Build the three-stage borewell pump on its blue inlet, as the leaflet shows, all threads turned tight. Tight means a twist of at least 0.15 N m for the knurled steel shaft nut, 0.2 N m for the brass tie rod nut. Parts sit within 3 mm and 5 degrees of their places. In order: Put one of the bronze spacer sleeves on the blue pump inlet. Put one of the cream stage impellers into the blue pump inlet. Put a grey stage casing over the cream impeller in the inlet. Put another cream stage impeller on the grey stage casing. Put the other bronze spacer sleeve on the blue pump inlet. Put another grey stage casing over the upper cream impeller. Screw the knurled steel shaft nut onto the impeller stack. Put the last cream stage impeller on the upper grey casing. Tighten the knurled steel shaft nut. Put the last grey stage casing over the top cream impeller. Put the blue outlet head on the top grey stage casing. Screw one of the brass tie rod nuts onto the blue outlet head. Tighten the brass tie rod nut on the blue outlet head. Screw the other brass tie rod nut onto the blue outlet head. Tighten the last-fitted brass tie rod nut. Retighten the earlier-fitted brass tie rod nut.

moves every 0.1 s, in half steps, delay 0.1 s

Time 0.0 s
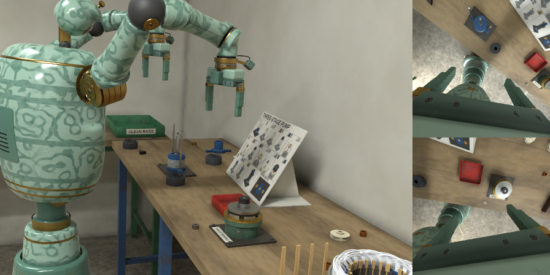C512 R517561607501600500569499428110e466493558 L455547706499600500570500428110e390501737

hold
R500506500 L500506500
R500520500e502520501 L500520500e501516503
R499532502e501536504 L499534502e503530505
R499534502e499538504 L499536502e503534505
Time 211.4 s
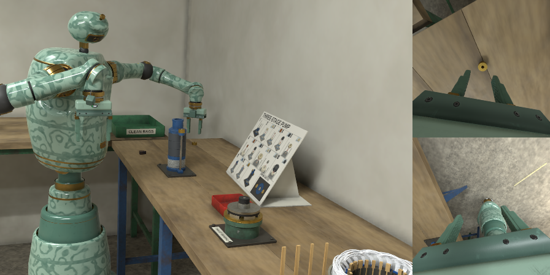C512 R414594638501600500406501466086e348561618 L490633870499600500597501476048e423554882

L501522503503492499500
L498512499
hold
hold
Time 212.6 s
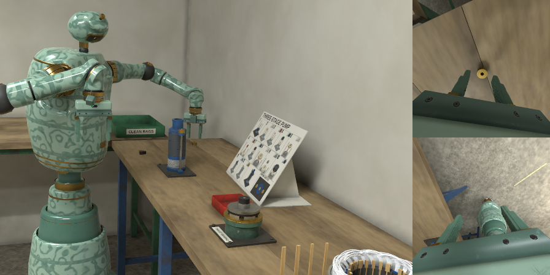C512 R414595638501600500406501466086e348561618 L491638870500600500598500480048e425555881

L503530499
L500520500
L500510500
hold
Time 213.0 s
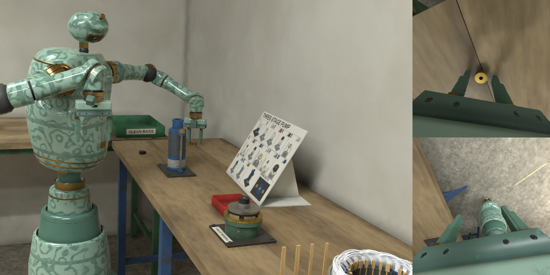C512 R414595638501600500406501466086e348561618 L491644870500600500598500480048e427557880

hold
L498498499500500500460
L498498499500500500460
L500500500500500500460
L500500500
hold
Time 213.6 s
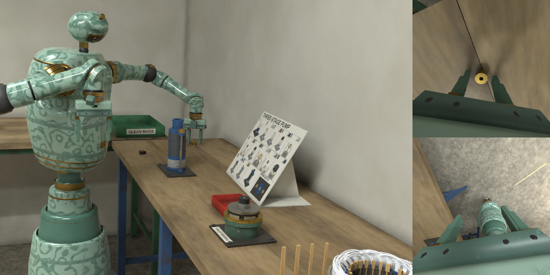C512 R414595638501600500406501466086e348561618 L491644870500600500598500480047e427557880

L500498500500500500460
L500498500500500500476
hold
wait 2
L498486499500490500500
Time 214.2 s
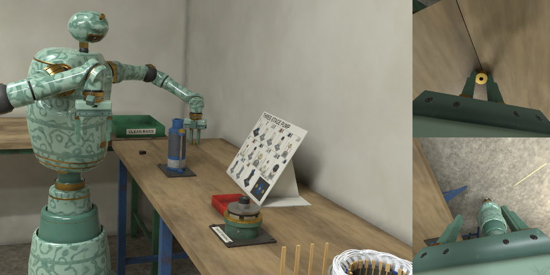C512 R414595638501600500406501466086e348561618 L491644870500600500598500480023e427557880

L499472497500478500500
L498450487500456500500
L495436469500436500500
L489436442500424500500
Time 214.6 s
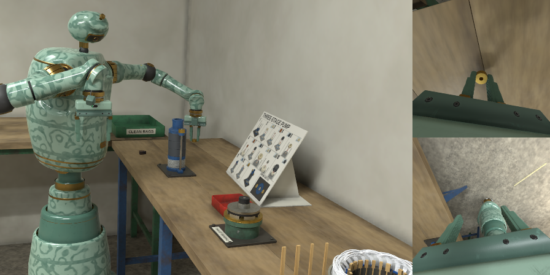C512 R414595638501600500406501466086e348561618 L491636868500600500600500505023e424554881

L486444418500418500500
L486452405500416500500
L485458401498416499500e518484491
L484460398498416499500
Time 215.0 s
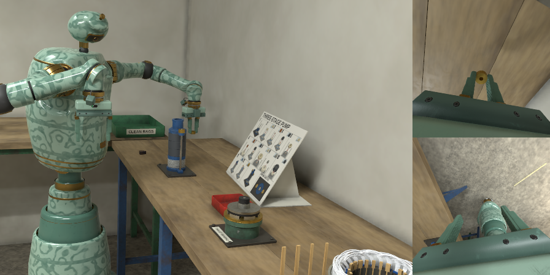C512 R414595638501600500406501466086e348561618 L488625850501600501579499561023e425552881

L482458398497416501500
L481458400497418501500
L483458400500416500500
L483458400500416500500
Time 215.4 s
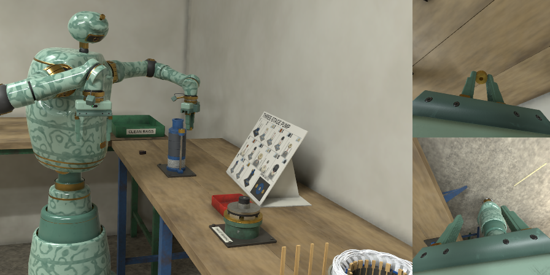C512 R414595638501600500406501466086e348561618 L484616828501600500528499596023e433549876

L483460400497416501500
L483460400497416501500
L483458400500416500500
L484458398500418500500
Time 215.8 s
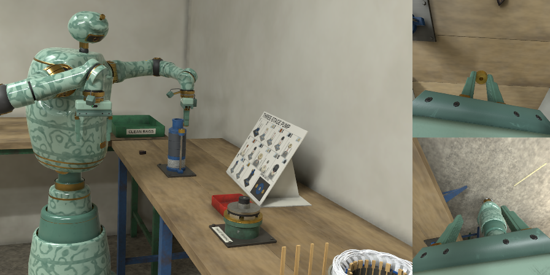C512 R414595638501600500406500466086e348561618 L480607806500600501466499594023e444547866

L484458398498418499500e549484438
L483458400498416499500
L483458400497416501500
L483460400497416501500
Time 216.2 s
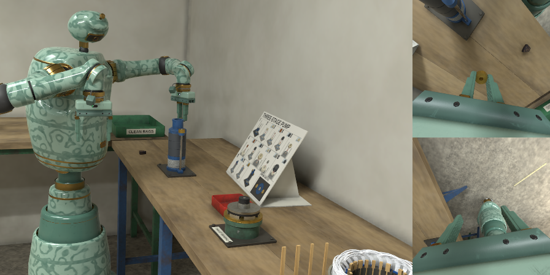C512 R414595638501600500406501466086e348561618 L476597781500600501413500550023e454544850

L485458401500416500500
L484460403500418500500
L483462407498422499500
L486472424498434499500
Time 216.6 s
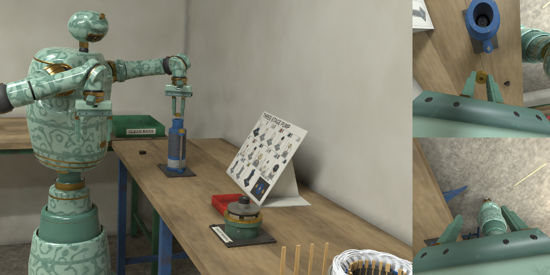C512 R414595638501600500406501466086e348561618 L473589762500600501400500498023e462542831

L490486446498448499500
L494500471498464499500
L499508491500480500500
L500508500500492500500
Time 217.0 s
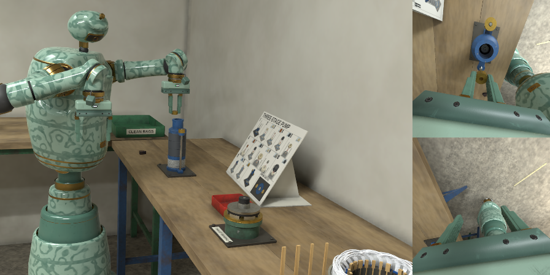C512 R414595638501600500406501466086e348561618 L471587752500600500407500464023e463543823

hold
hold
hold
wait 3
L499512504
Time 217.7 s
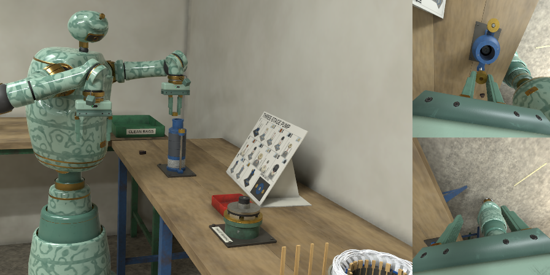C512 R414595638501600500406501466086e348561618 L471588752500600500407500462023e463544824

L498524508
L498530508
L498528506498500499500
L497528501
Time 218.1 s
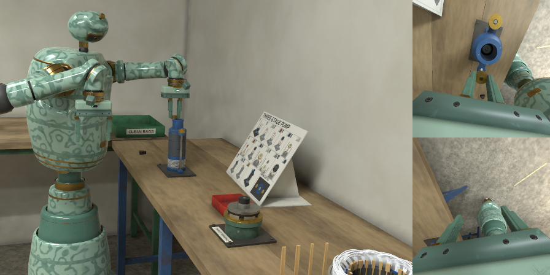C512 R414595638501600500406501466086e348561618 L471594754500600500407500462023e463548825

L498526499
L498524499
L499522502
L499512502
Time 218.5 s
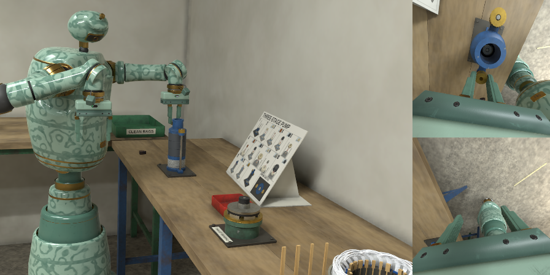C512 R414595638501600500406501466086e348561618 L471599753500600500407500462024e463551826

L497504501
hold
hold
L497502501
L497500501500508500500
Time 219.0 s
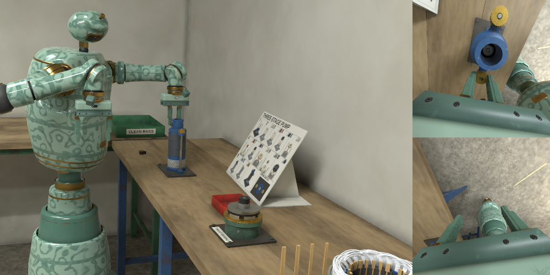C512 R414595638501600500406501466086e348561618 L471599754500600499407500462023e463551826

L497500501500546500500
L497500501500586500500
L497500501500606500500
L497500501500610500500
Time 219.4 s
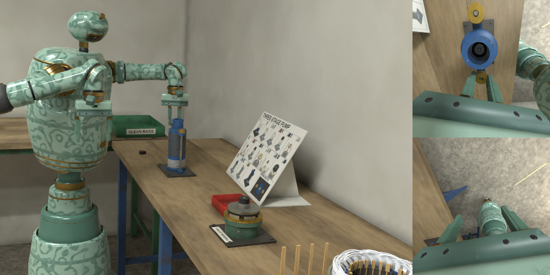C512 R414595638501600500406501466086e348561618 L471599754500600499401500515023e463548826

L497500501500610500500
L497500501500612500500
L497500501500610500500
L497500501498610499500
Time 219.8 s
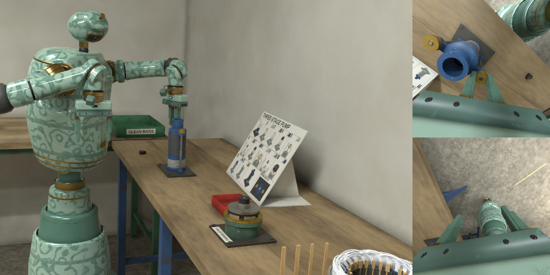C512 R414595638501600500406501466086e348561618 L471599754499600500453500588023e463543826

L497500501498610499500
L497498501498610499500
L497498501498610499500
L497498501498610499500
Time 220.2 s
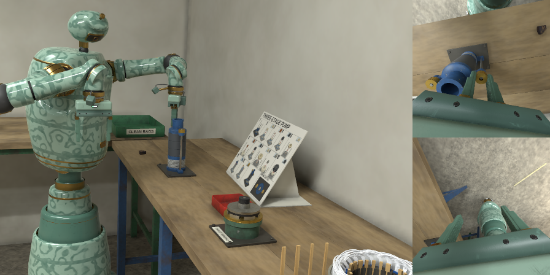C512 R414595637501600500406501466086e348561618 L471599754499600500523500597023e462539826

L497498501498610499500
L497498501498610499500
L497498501498610499500
L497498501498610499500
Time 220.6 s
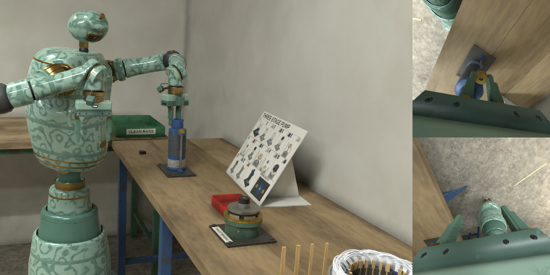C512 R414595637501600500406501466086e348561618 L471599754499600500587501549023e462536825

L497498501500610500500
L497498501500612500500
L497498501498610499500
L497498501498610499500
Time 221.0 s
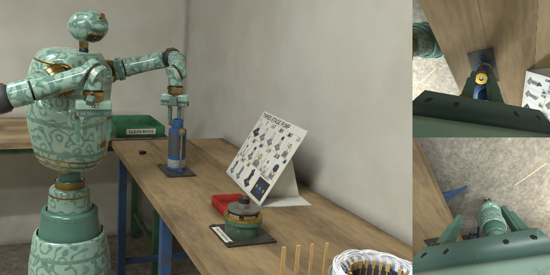C512 R414595637501600500406501466086e348561618 L471599754499600500595501469023e461533825

L497498501498610499500
L497498501501610498500
L497498501499610497500
L497498501498610499500
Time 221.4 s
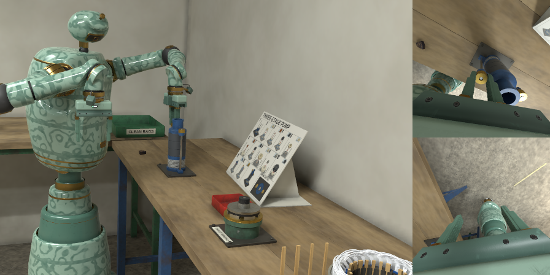C512 R414595637501600500406501466086e348561618 L471599754500600500532500405024e460530824

L497498501500610500500
L497498501500610500500
L497498501498610499500
L497498501498602499510
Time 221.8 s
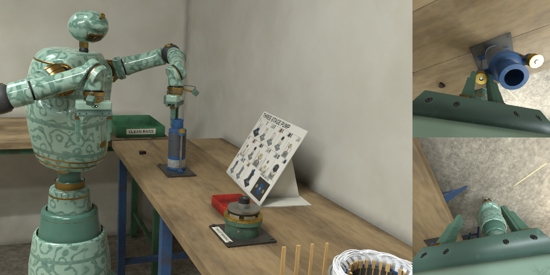C512 R414595637501600500406501466086e348561618 L471600754500600500452500412023e460528824

L497498501500564500506
L497498501500522500500
L500498500
L500498500500492500500
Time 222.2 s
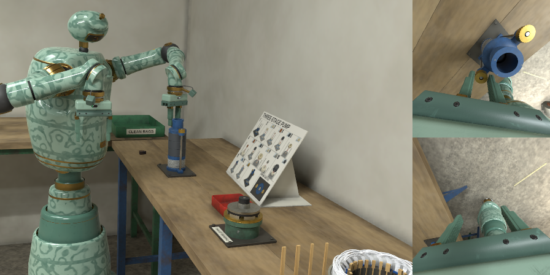C512 R414595638501600500406501466086e348561618 L471599754500600500436500423029e460528824

L500498500500454500500
L500498500500412500500
L500500500500392500500
L500500500500388500500
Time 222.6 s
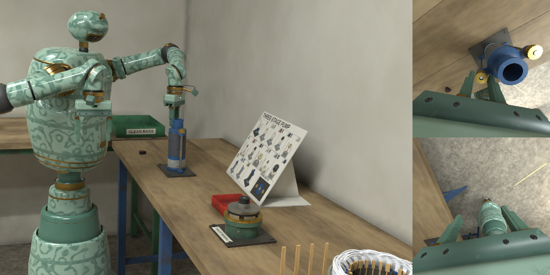C512 R414595638501600500406501466086e348561618 L471599754500600500486500401029e460529824

L500500500500390500500
L499498502500390500500
L499498502500390500500
L498500499500390500500
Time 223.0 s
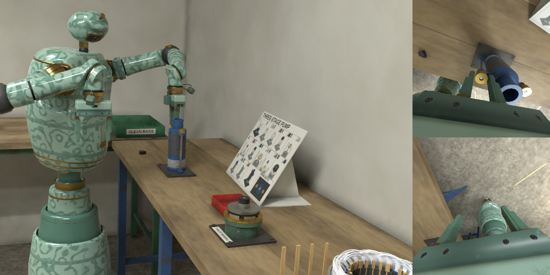C512 R414595638501600500406501466086e348561618 L471599754500600500564500423029e460531824

L498500499499388502500
L500500500499390502500
L499498502500390500500
L497500501500388500500
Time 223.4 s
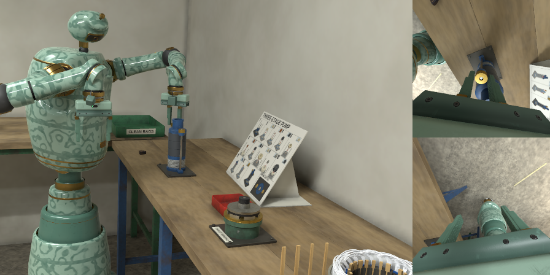C512 R414595638501600500406501466086e348561618 L471599754499600500600501496029e461533825

L498500499500388500500
L500500500502390501500
L500500500502390501500
L500498500500390500500
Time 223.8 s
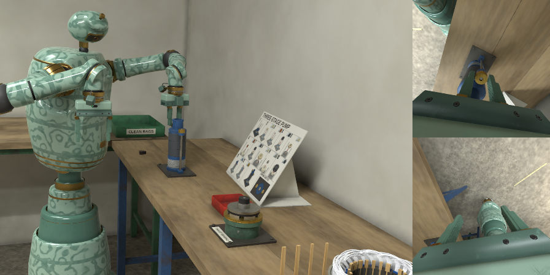C512 R414595638501600500406501466086e348561618 L471599753499600500562501578029e462536825

L499498502500390500500
L497500501500390500500
L500500500500390500500
L500500500500390500500
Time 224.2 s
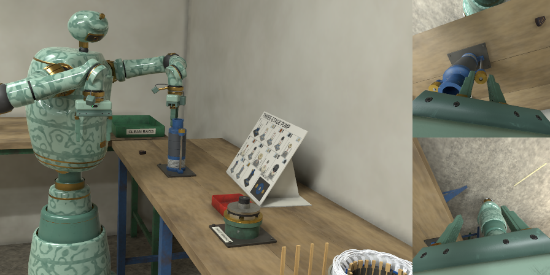C512 R414595638501600500406501466086e348561618 L471599754500600499494501600029e462540826

L500500500502388501500
L498500499499390502500
L498500499499390502500
L499500502502390501500
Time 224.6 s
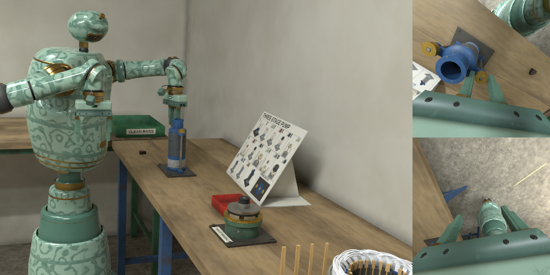C512 R414595638501600500406501466086e348561618 L471599754499600499422500562029e463545826

L500498500502390501500
L498498499500388500500
L499500502500390500500
L499500502500398500500
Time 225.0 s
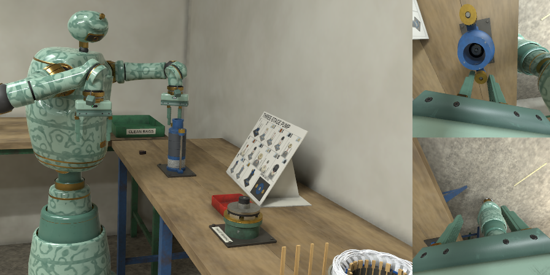C512 R414595638501600500406501466086e348561618 L471599754500600500401500484029e463549826

L500500500500436500500
L498500499500476500500
hold
hold
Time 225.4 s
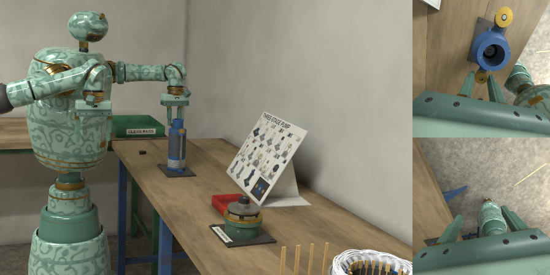C512 R414595638501600500406501466086e348561618 L471599754500600500410500456029e463551826

L500498500500502500470
hold
L498498499500500500500
hold
L498498499500508500500
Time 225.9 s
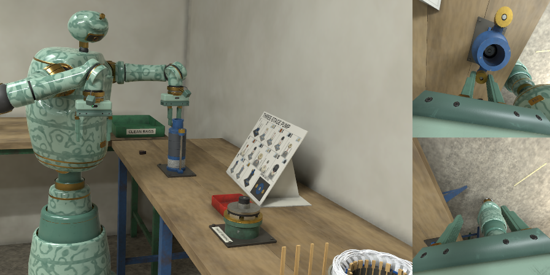C512 R414595638501600500406501466086e348561618 L471599754500600500410500456025e463551826

L498498499500546500500
L498498499500588500500
L498498499500608500500
L498498499500610500500
